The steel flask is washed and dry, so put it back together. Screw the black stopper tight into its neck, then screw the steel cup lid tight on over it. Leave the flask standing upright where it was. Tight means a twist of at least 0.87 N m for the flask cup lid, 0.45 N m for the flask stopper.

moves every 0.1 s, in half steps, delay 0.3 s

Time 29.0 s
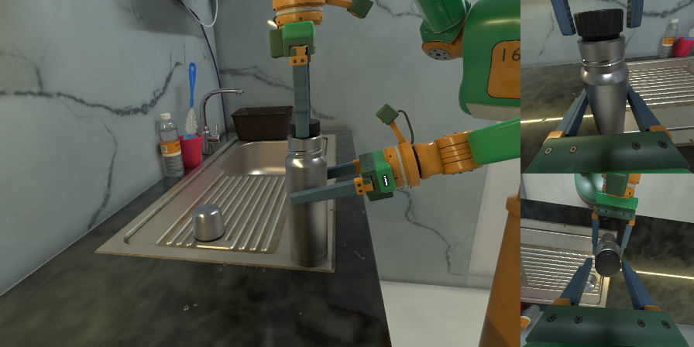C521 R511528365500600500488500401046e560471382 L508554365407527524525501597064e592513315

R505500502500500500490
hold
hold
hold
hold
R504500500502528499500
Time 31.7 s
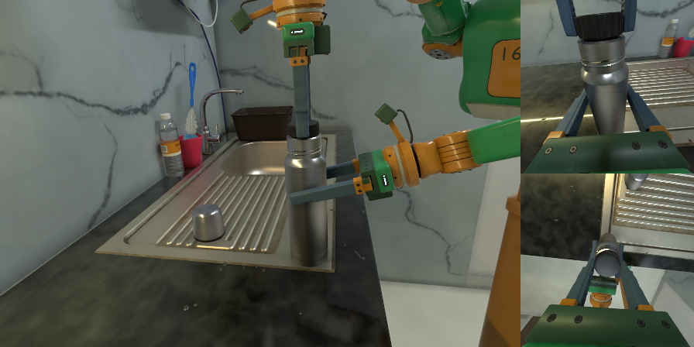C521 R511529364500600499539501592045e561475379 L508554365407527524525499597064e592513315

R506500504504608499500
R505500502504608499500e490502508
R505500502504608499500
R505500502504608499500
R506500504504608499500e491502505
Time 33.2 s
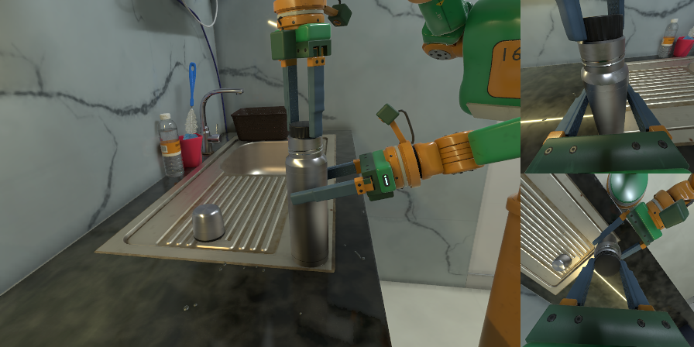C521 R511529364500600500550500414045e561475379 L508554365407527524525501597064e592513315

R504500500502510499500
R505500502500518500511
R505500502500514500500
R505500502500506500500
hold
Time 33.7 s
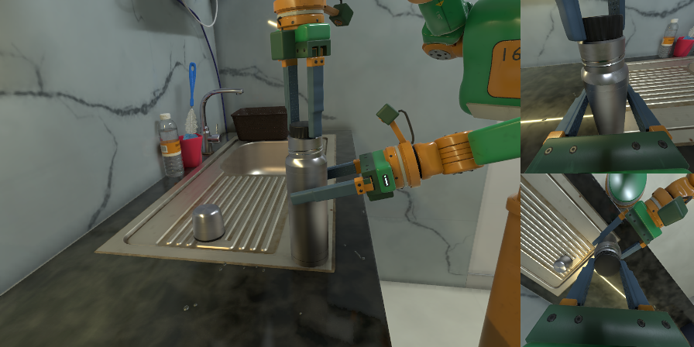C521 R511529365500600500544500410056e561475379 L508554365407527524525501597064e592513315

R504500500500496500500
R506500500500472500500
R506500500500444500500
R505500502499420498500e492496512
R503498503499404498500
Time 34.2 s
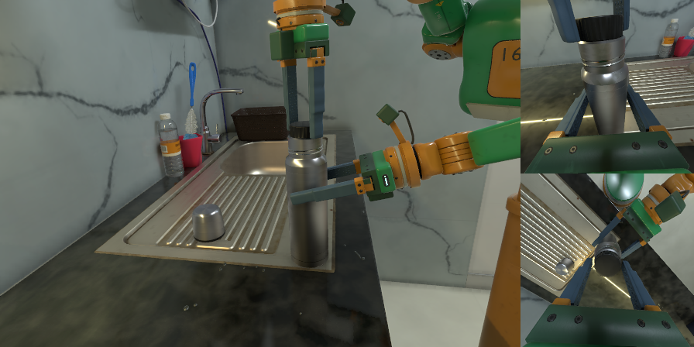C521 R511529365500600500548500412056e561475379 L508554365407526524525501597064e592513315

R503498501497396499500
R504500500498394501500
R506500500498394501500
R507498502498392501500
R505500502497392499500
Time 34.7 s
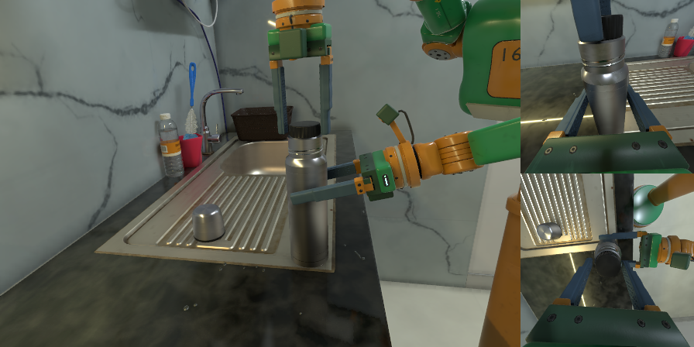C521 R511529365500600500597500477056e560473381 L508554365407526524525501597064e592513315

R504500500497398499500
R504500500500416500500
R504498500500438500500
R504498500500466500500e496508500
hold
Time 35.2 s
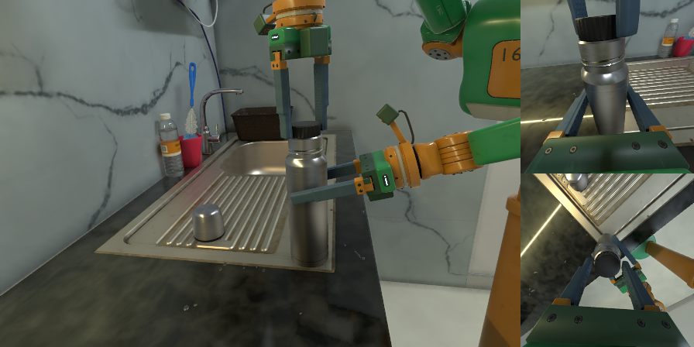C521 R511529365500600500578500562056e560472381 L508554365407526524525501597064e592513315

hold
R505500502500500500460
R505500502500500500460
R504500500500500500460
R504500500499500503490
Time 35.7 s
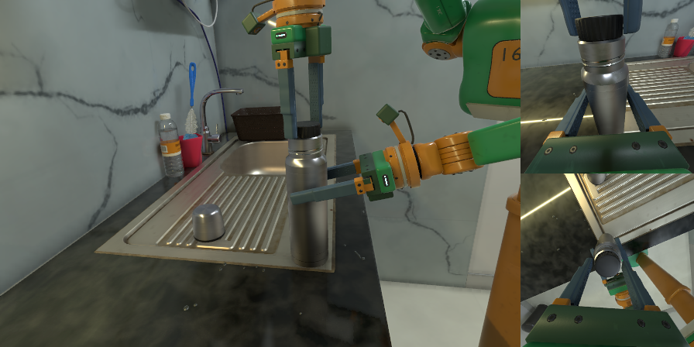C521 R511529365501600500568500573055e560473381 L508554365407526524525501597064e592513315

R504500500499504503490
R504500500500524500490
R504500500500546500500
R504500500501570502500
R504500499501584502500
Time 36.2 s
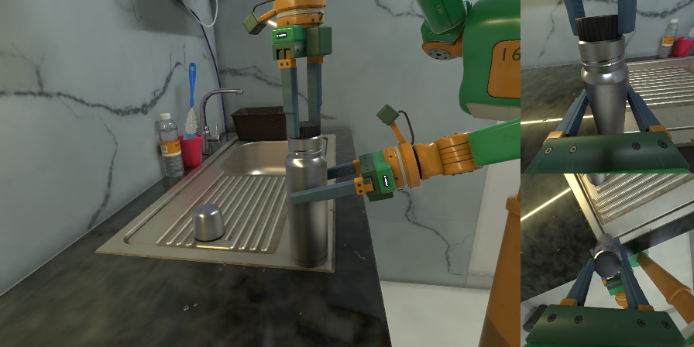C521 R511529365501600500573500569045e560473381 L508554365406526524525501597064e592514315

R504500499501590502500
R504500500501590504500
R503500501503590503500
R503500501503590503500
R503500501503582503500e496502501
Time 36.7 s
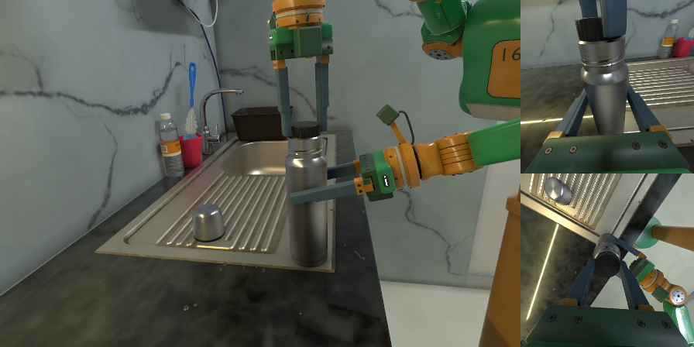C521 R511529365501600499600499504045e561474380 L508554365406526524525501597064e592514315

R503502501503570503500
R503500501503550503500
R503500501503534503500
hold
R503500501501508504500
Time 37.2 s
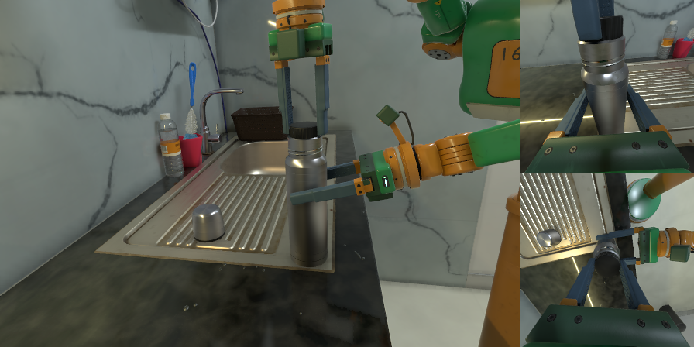C521 R511529365501600499582498443045e560475380 L508554365407526525526500597064e592514315

hold
hold
R503500503503502503515
hold
hold
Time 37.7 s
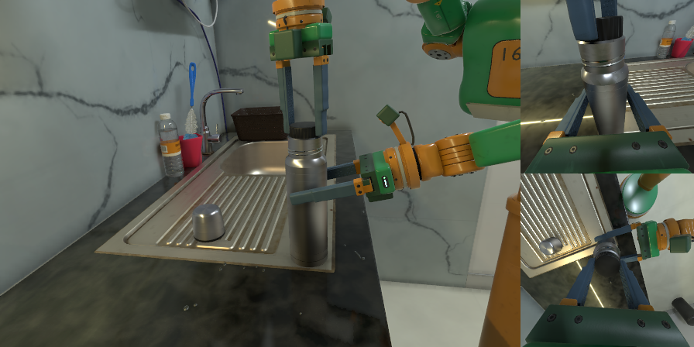C521 R511529364501600499578498437045e561475380 L508554365407526526526500596064e592514315

R504500500501502502500
hold
Re494498507
hold
R503496503501498502520e493492511
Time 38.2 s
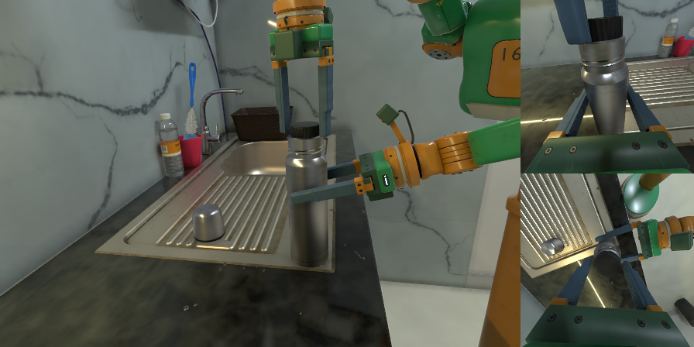C521 R511529365500600500577500436060e561475379 L508554365407526524525501597064e592513315

R503480501500484504500
R497460503497468510500
R477446513497448516500
R452448527500432522500
R429474539503424525500
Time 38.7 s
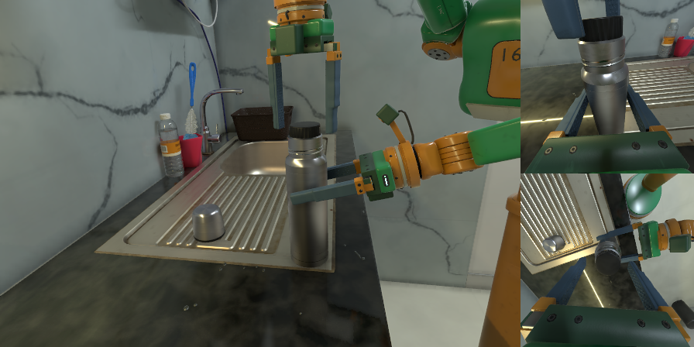C521 R511525365497600499583502445080e562471381 L508554365407526524525501597064e592513315

R418506548505424526500
R416528549508426527500e467520515
R417538546512426527500e468528512
R418542544515426529500e467532515
R418544544518426530500e465532522
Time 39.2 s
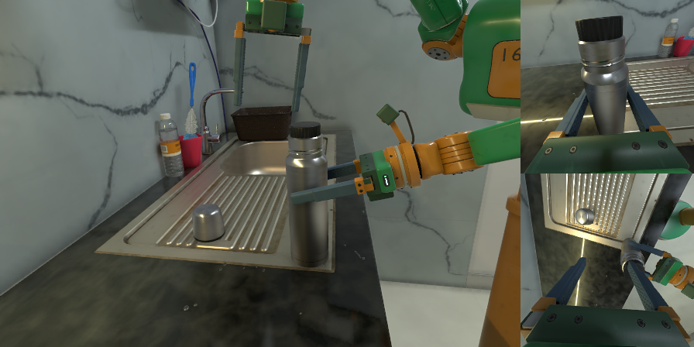C521 R493521375479598494597522506080e556470388 L508554365407526524525501597064e592513315

R419546546520428531500e464540524
R421548545523430532500e464544529
R429558539525432533500e468546523
R439570531528432534500e476546515
R459582522532432535500e487548494
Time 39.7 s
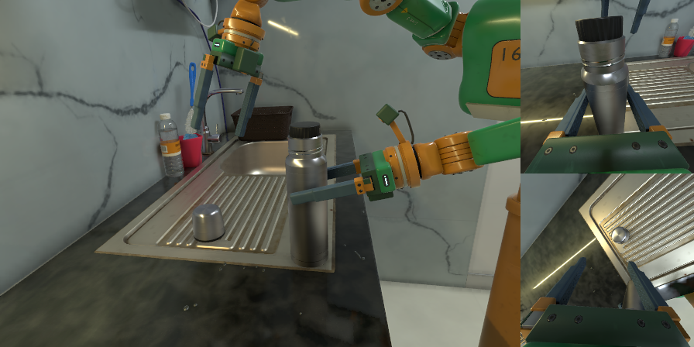C521 R471533387460591491565536567080e547479394 L508554365407526524525501597064e592513315

R476590511534434534500e496548484
R491592504537438535500e500552477
R498588501537442535500e505560474
R503568503534454528500e509556478
R503542503526466522500e507548485 Le499502503
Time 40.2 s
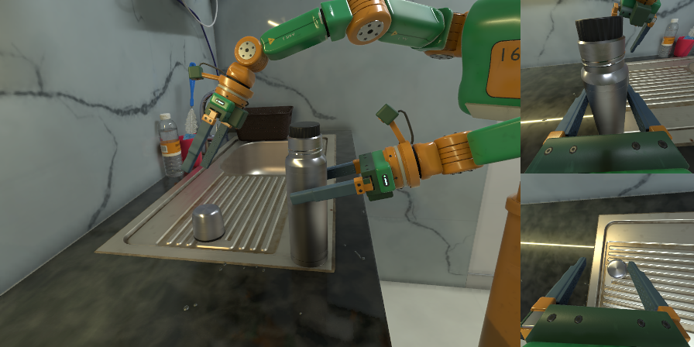C521 R460554391442580486506521598080e544490393 L508554365407526524525501597064e592513315

R504520500515482511500
R506506500506492504500
hold
hold
R508514504
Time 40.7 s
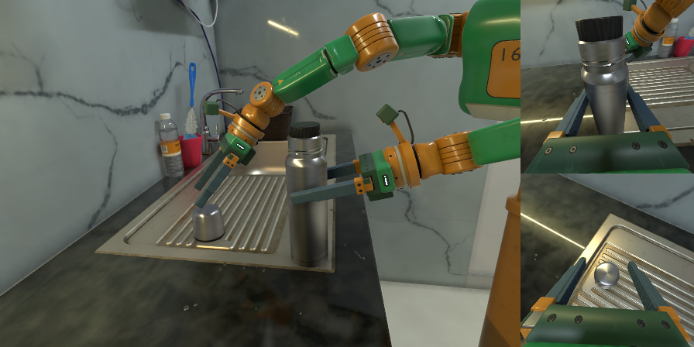C521 R460564392434574486479500598080e546499389 L508554365407526524525501597064e592514315

R509532507
R511552507
R510562505
R508560504
R507548502
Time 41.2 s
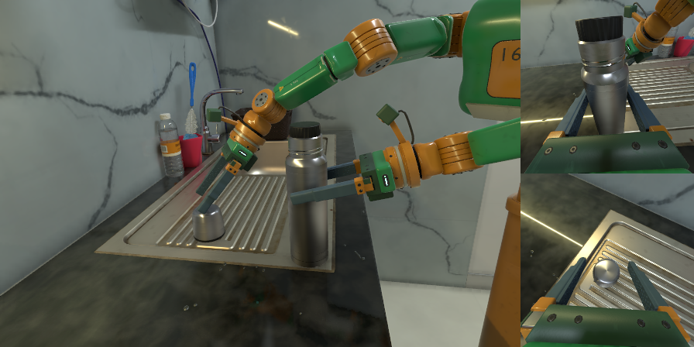C521 R460570393434574486479500598080e545503390 L508554365407526524525501597064e592514315

R506532500
R506520500
hold
R506500500
hold
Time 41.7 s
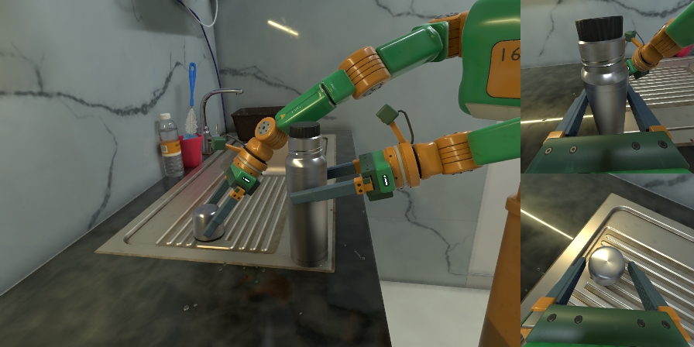C521 R460582393434573486479500598080e545512395 L508554365407526524525501597064e592514315

R506498500500500500460
R507498502498500501460
R507496502498500501460
R507498502500500500490
R506498500500500500490
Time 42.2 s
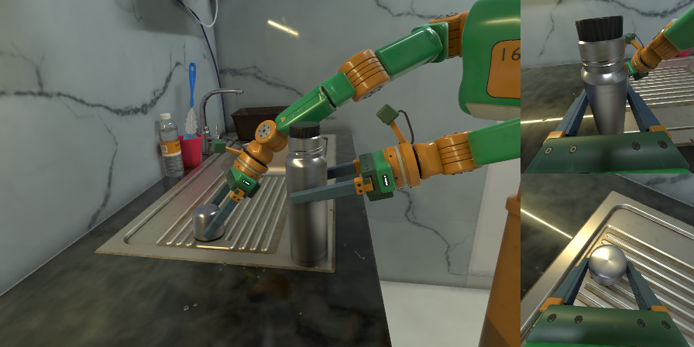C521 R460583393434573485479500598064e545512395 L508554365407526524525501597064e592514315

R506498500500500500490
hold
hold
hold
hold
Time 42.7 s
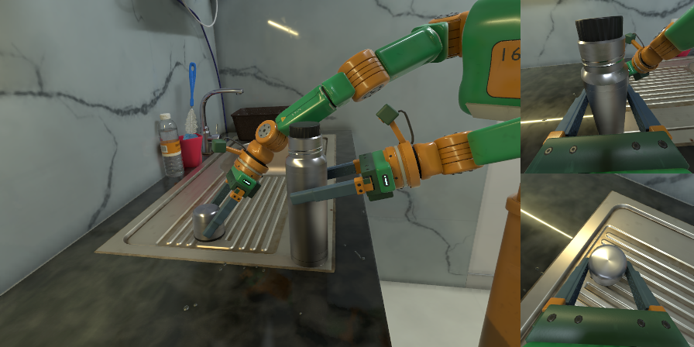C521 R461582393434573485479501598064e545512395 L508554365407526524525501597064e592514315

hold
hold
R506496500
hold
R506496500
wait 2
R510474498501488502500e501490491
R512446493501474502500
R521414488501460502500
R530394482500448500500
R537384480500442500500
R541386478498440501500
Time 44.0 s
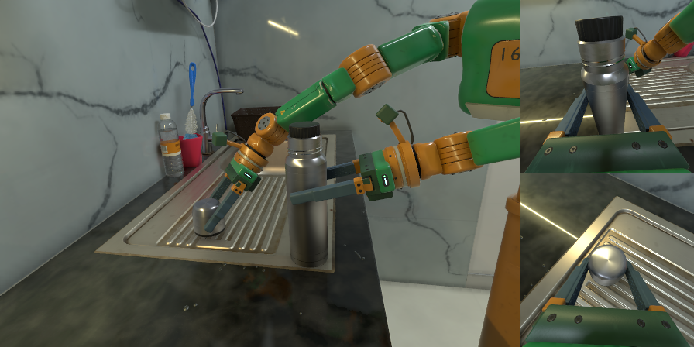C521 R462576392436573478467500594064e545506392 L508554365407526524525501597064e592514315

R543388477498440501500
R545388479499440498500
R548388480499440498500
R551388481500440500500
R552390480498438501500 L504498499
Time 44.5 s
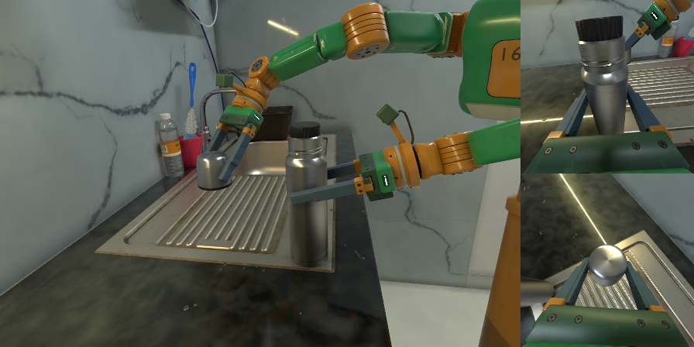C521 R471547387454573449425500567064e543490395 L508554365407526524525501597064e592514315

R561398479499438498500
R578422475499440498500
R594450471500442500500
R584476473497452499500
R562494479499464498500
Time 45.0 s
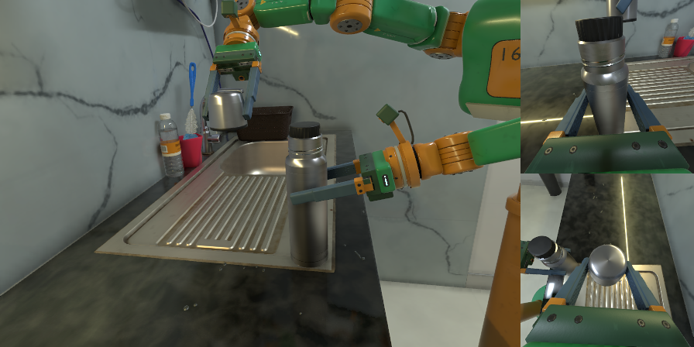C521 R485518381490574433401500514064e541481409 L508554365407526524525501597064e592514315

R537502490499480498500
R516502498500492500500
hold
hold
hold
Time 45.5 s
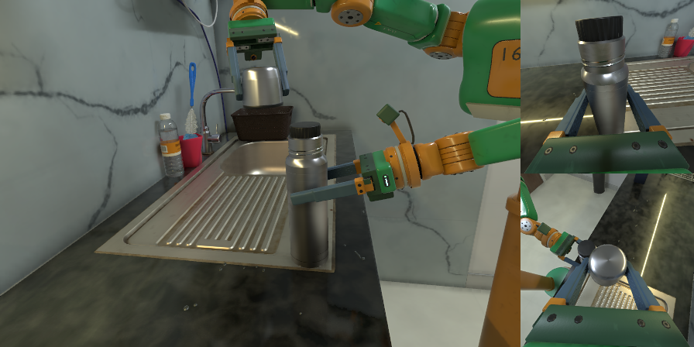C521 R497515376508573432401500488064e542480406 L508554365407526524525501597064e592514315

R508500499
R515500490
R533500475e522476457
R553500459e542460435
R569502446e556454432
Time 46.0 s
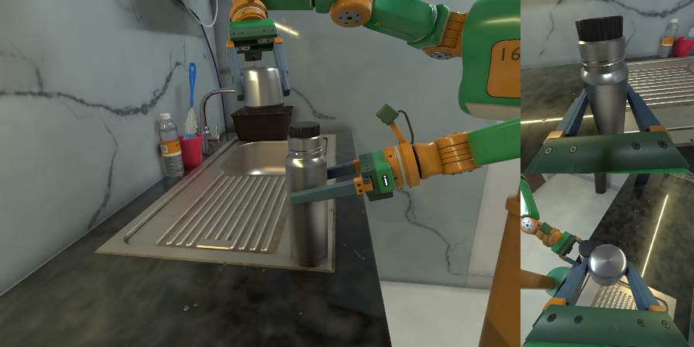C521 R497516376509573432401500488064e543479405 L508554365407526524525501597064e592514315

R565502450e552460451
R549502465e537474473
R527508481
R512518493
R504534500
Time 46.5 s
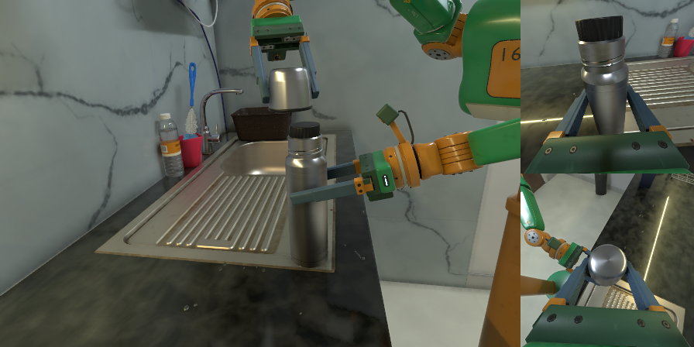C521 R510516365508573432401500488064e555469390 L508554364407526524525501597064e592514315

R503548501
R504550499
R504544499
R504534500
R504522500
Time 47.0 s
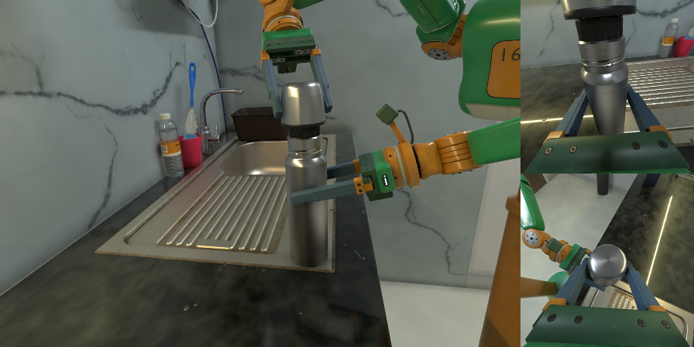C521 R511524363509573432401500487064e555472388 L508554365407527524525501597064e592514315

R503510501
hold
R503500501
hold
hold
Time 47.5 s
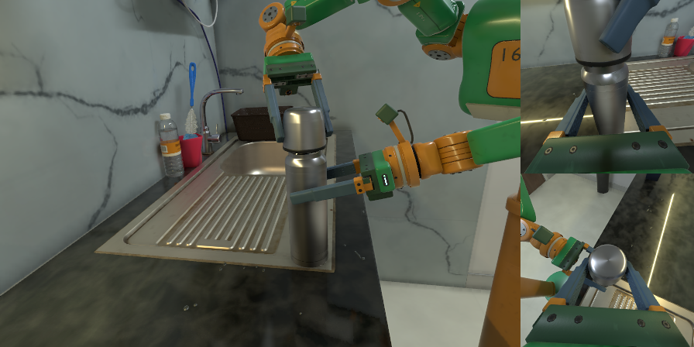C521 R512531363509573432401500487064e554474387 L508554365407527524525501597064e592513316

Re498494507
Re497480520
Re497472531
R503498503e496472536
R503498503500504500500e498474535
R500498500500530500500e522464513
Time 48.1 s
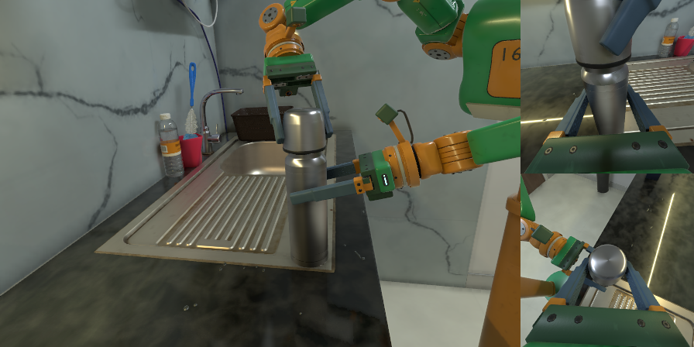C521 R512531363509573432401500487064e554471390 L508554365407527524525501597064e592513316

R497498499503560501500
R498498501503572501500
R499500503502566499516
R500500504500542500500
hold
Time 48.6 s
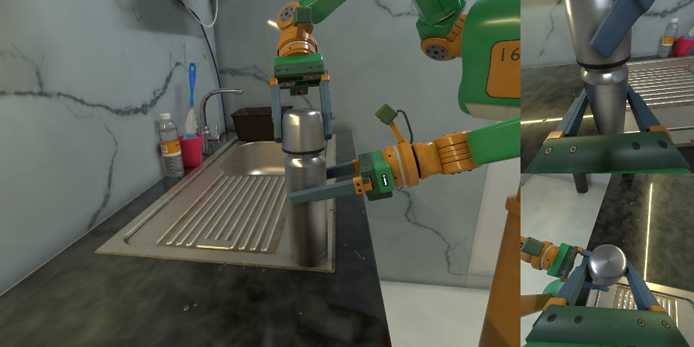C521 R511531363486573433402500521064e563461390 L508554365406526524525501597064e592514315

hold
R502500499502496499500
R506500500511484496500
R508500499524466491500
R509500501537448490500
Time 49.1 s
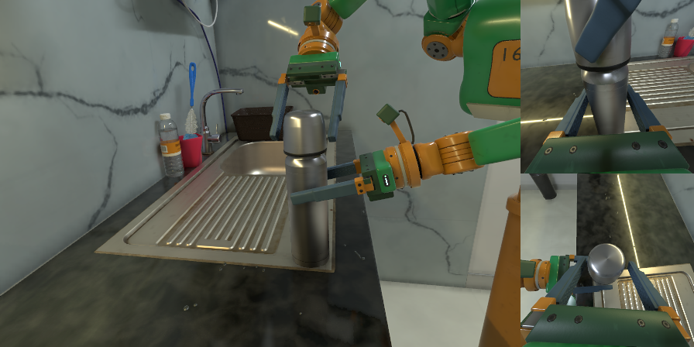C521 R510531364474574437408500538080e568460387 L508554365407526524525501597064e592514315

R508502504547436493500
R508502505549430501500
R508500504547426506500
R506500504541422512500
R504500505536420516500
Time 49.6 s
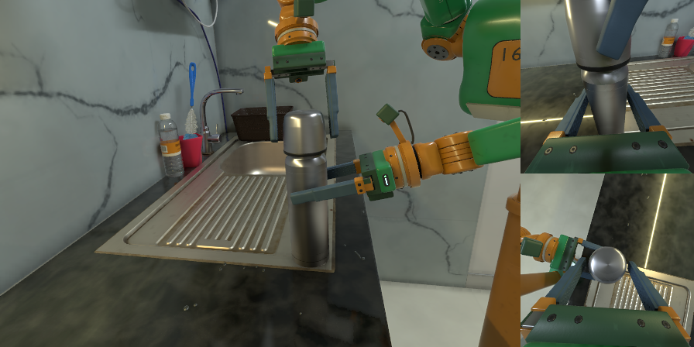C521 R511532364503592461400500493080e561467386 L508554365407526524525501597064e592514315

R503500503530416518500
R503498501525414521500
R503498501513408517500
R504498500503406507500
R504500500499420503500
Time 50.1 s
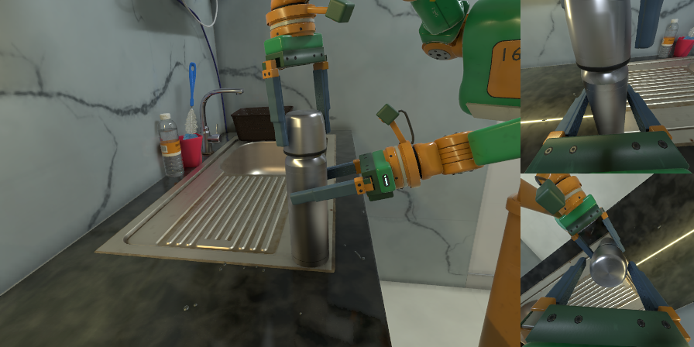C521 R511532365503600497431500428080e559474381 L508554365406526524525501597064e592514315

R503500503500440500460
R503500501500466500460
R504500500500486500460
R505500502500498500490
R505500502500500500490
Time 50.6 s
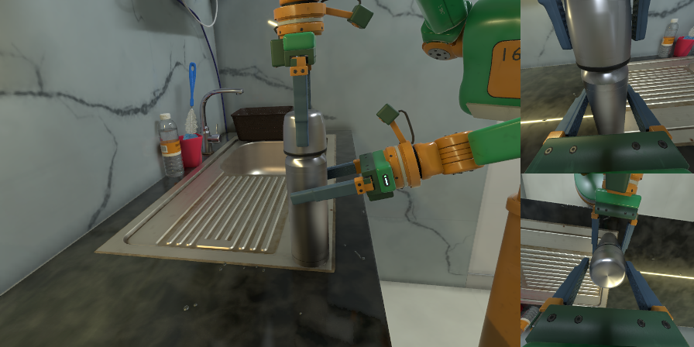C521 R511531365500600500485500401064e561473381 L508554365407526524525501597064e592514316

R505500502500500500490
hold
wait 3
R505500502502528499500
R505500502502558499500
R505500502503586501500
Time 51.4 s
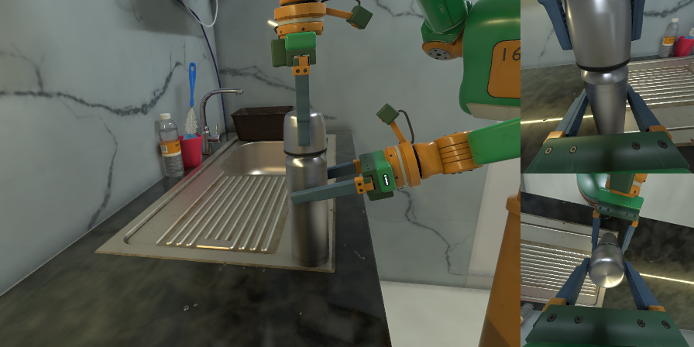C521 R511531365500600500487500401064e561472381 L508554365406526523525502597064e592514316

R505500502501602502500
R505500502501608502500
R504500500503610501500
R503500501503610501500
R503500501501610504500e498502501
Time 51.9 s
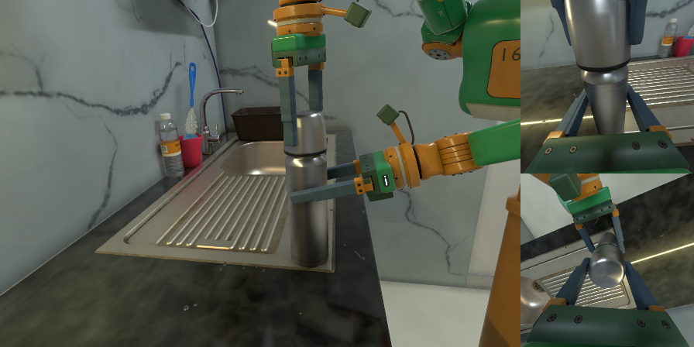C521 R511532365501600500424500435064e561474380 L508554365406526524525502597064e592514315

R503500501501610504500
R503500501504610505500
R503500501504610505500e499500498
R503500501504610505500
R501500502504610505500
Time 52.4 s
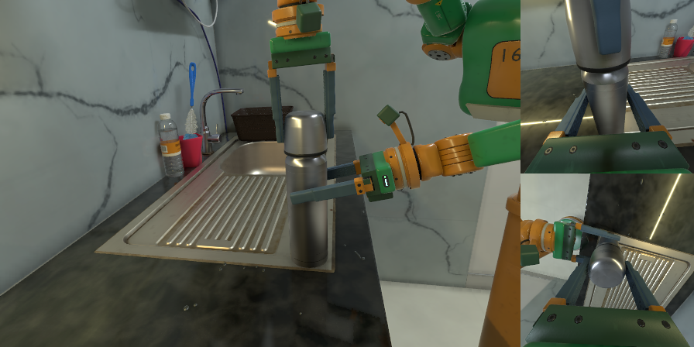C521 R511532365502600500403502525064e560475380 L508554365406525524525502597064e592514315

R501500504504610505500e499502498
R501500504506610504500
R501500504506610504500e500500500
R501500504508610504500
R502500506508610504500e499504498
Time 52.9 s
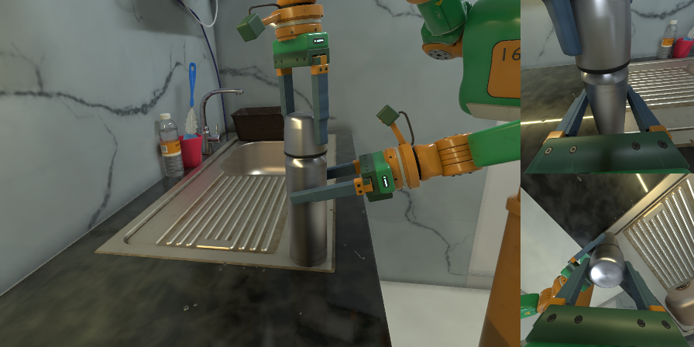C521 R511532365502600498466503594064e561475380 L508554365406526524525500597064e592514315

R504500505510610503500
R504500505509610501500e496504501
R505500507508610499500
R505500507506610500500e493504505
R507500506506610500500e493504503
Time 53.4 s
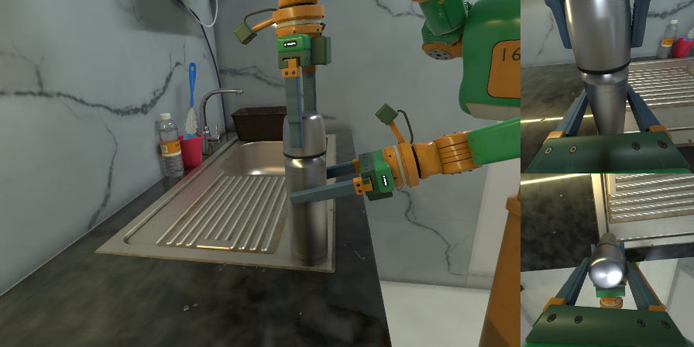C521 R511532364500600498558502582064e561474379 L508554365407527524525499597064e592513315

R507500506506610498500e491506504
R506500504506610498500e489508504
R506500504504610499500
R506500504504610499500e491506504
R506500504501608497500
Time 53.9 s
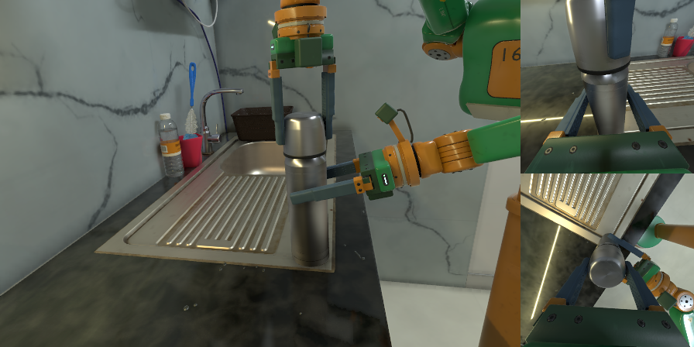C521 R511532365499600499600501499064e562474379 L508554365407527524525500597064e592513315

R505500502502598499500e491504504
R505500502502586499500
R503500503502562499500
R503500503500540500500
R503500503500520500500
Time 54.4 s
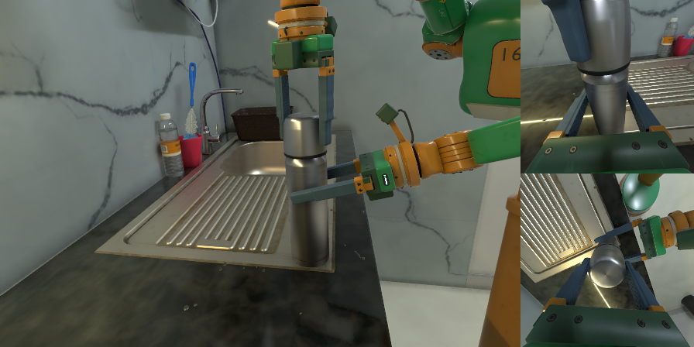C521 R511532365499600500563500422064e562474379 L508554365407527524525501597064e592513315

hold
hold
R505500502500502500516
hold
hold
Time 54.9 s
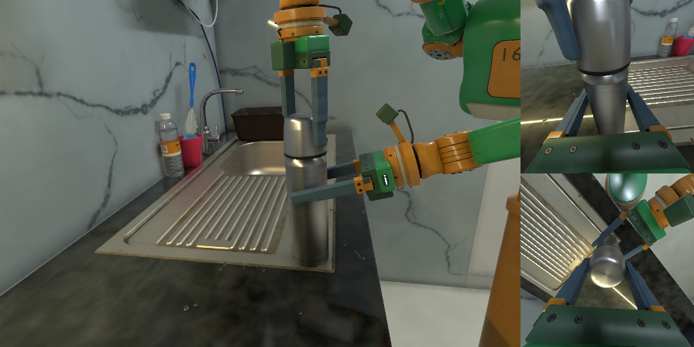C521 R511532365500600500548500412064e561475379 L508554365407527524525502597064e592513315

hold
R505500502500496500500
R503500503500472500500
R503498501500446500500e493496509
R504498500498420501500
R504498500497404499500
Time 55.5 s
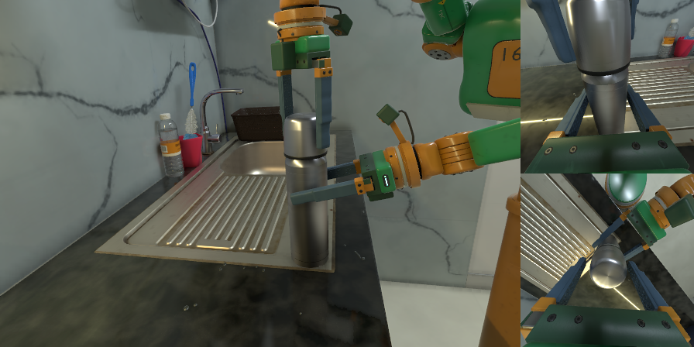C521 R511533365500600500554500416080e561475379 L508554365406526524525501597064e592514315

R505500502497396499500
R504500500499394498500
R504500500498394501500
R504498500498398501500e499506498
R504498500498416501500
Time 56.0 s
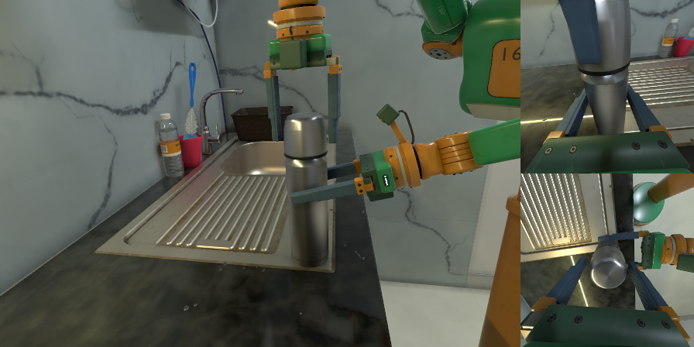C521 R511532365501600500599499483080e561473381 L508554365407526524525501597064e592514315

R504500500500438500500
R504500500500466500500
hold
hold
R505500502500500500460
